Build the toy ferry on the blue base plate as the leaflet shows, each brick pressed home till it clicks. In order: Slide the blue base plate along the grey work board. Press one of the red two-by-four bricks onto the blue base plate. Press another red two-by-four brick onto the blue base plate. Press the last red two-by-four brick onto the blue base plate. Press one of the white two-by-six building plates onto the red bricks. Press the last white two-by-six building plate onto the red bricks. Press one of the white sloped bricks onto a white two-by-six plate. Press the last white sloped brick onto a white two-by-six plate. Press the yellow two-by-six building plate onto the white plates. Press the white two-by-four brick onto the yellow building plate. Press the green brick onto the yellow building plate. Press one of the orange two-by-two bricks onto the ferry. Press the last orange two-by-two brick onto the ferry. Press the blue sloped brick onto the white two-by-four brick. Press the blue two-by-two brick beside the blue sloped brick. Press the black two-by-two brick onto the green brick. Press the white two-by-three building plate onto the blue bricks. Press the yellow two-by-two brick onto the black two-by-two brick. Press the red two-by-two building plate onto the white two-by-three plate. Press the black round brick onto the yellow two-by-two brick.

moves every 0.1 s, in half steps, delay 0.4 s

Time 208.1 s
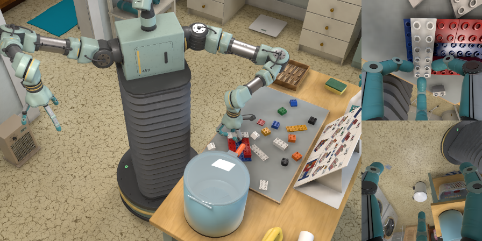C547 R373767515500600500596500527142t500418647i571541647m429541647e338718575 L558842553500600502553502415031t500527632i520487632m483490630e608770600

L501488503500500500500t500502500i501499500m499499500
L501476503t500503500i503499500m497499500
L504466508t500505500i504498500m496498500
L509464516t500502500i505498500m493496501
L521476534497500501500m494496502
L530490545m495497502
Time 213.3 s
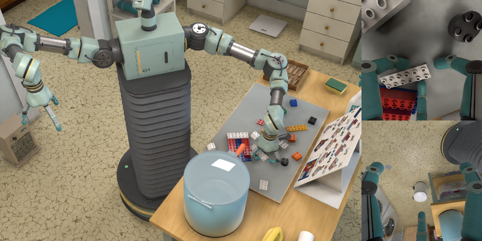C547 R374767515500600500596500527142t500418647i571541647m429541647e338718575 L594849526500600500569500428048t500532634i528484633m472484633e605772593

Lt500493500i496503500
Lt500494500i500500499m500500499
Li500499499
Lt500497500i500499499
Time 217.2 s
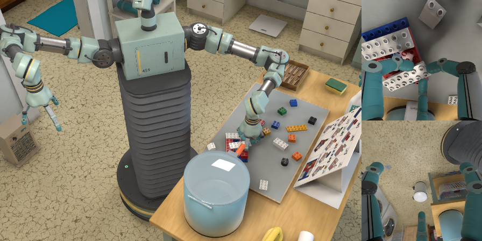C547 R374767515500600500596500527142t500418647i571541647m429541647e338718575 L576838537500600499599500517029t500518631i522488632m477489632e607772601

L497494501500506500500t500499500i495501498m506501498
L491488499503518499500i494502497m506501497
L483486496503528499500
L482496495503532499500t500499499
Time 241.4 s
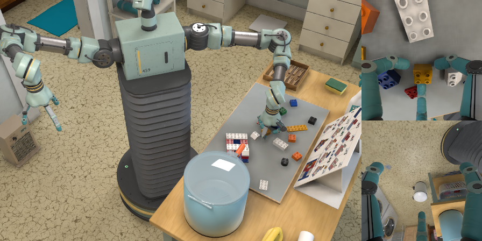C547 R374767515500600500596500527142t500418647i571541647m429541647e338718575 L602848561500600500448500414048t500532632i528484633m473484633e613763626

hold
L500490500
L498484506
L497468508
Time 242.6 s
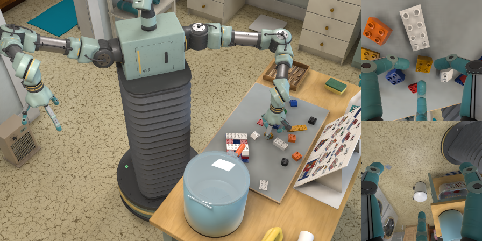C547 R374767515500600500596500527142t500418647i571541647m429541647e338718575 L605839556500600500448500414048t500532632i528484633m473484633e613761623

L492492502500492500500
L483488503500484500500
L469484503500466500500
L458484505500452500500
L449488507500440500500
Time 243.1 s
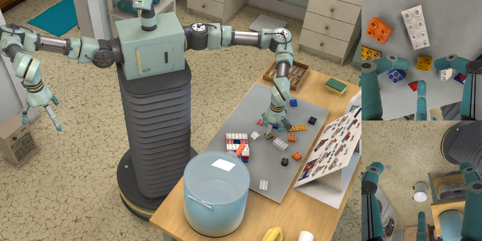C547 R374767515500600500596500527142t500418647i571541647m429541647e338718575 L605838556500600500449500414048t500532632i528484633m473484633e613761624

L447492507500436500500
L449498507500438500500
L454502507500446500500
L464506507500460500500
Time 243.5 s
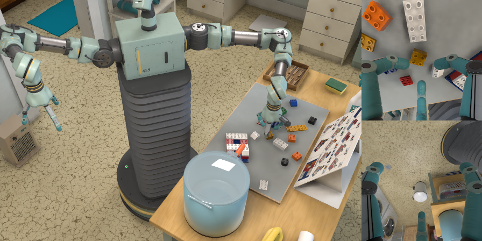C547 R374767515500600500596500527142t500418647i571541647m429541647e338718575 L599836557500600500471500404048t500532632i528484633m473484633e613761624

L476506503500474500500
L488506504500486500500
hold
hold
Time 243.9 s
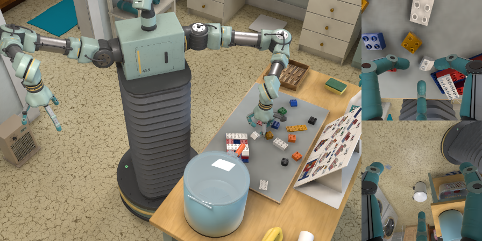C547 R374767515500600500596500527142t500418647i571541647m429541647e338718575 L591836557500600500504500400048t500532632i528484633m473484633e613762623

hold
L499512502
L499528502
L499542502
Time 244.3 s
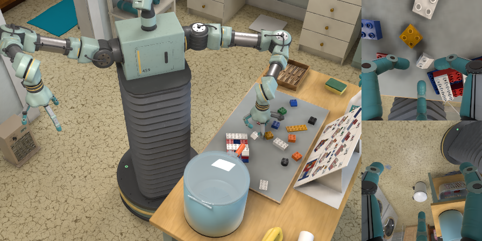C547 R374767515500600500596500527142t500418647i571541647m429541647e338718575 L589837558500600500510500401048t500532632i528484633m473484633e613762622

L502546501e499508487
L502536501e500504490
L502524501e500502493
Le499506497
hold
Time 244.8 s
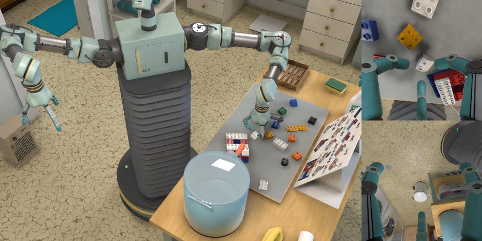C547 R374767515500600500596500527142t500418647i571541647m429541647e338718575 L589842558500600500510500400048t500532632i528484633m473484633e613764621

hold
hold
hold
L499498502t500496500i496502500m503502500
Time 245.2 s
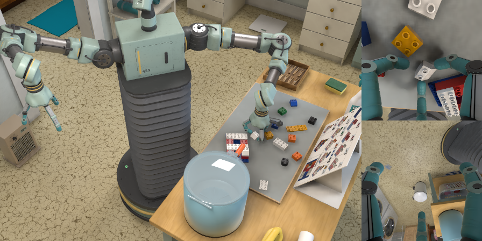C547 R374767515500600500596500527142t500418647i571541647m429541647e338718575 L589846557500600500510500400048t500532632i528484633m473484633e613765620

Lm504503500
Lt500496500i495502500m504503500
Li495503500m504503500
Lt500494500i495503500m505502500
Li495503500m505502500
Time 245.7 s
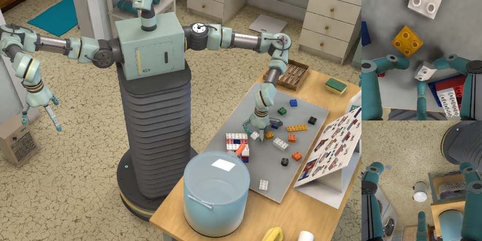C547 R374767515500600500596500527142t500418647i571541647m429541647e338718575 L589846557500600500510500400047t500532632i528484633m473484633e613765620

Lt500498500i495503500m502501500
Lt500502500i495503500m500501500
Li495503500m500501499
Li495503500
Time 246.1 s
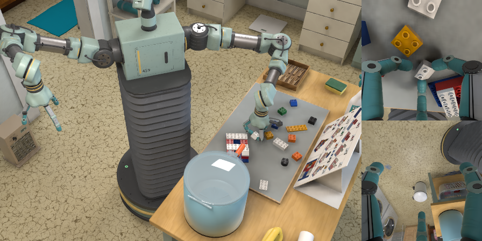C547 R374767515500600500596500527142t500418647i571541647m429541647e338718575 L589846557500600500510500400036t500527632i522487633m478487633e613765620

Li495503500
Li495503500
Li495503500
Lt500496499i498501498m502502499
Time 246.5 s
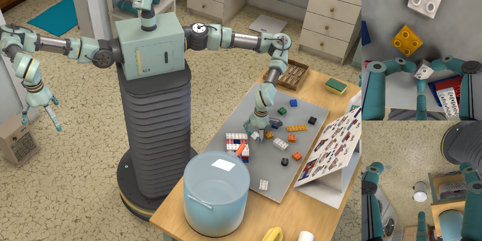C547 R374767515500600500596500527142t500418647i571541647m429541647e338718575 L589846558500600500510500400031t500527633i515491633m478487633e613765620

Lt500494498i496502496m505503497
Lt500493497i495503495m507504496
hold
Li496503497
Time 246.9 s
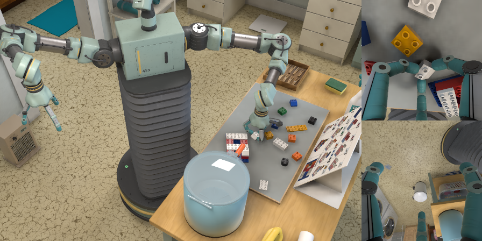C547 R374767515500600500596500527142t500418647i571541647m429541647e338718575 L589846558500600500510500400028t500528633i511493633m478487633e613765620

Lm506505497
hold
hold
L499468502499492502500
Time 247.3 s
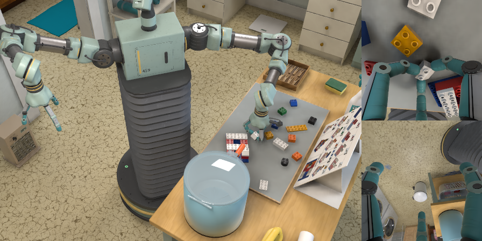C547 R374767515500600500596500527142t500418647i571541647m429541647e338718575 L589846557500600500510500400025t500526633i510494631m479487632e613765620

L496436499499482502500
L483392489497464501500i497502498m506506496
L466370475497448501500
L438374453496436502500
L413400433496428502500t500493497i496502498m507507496
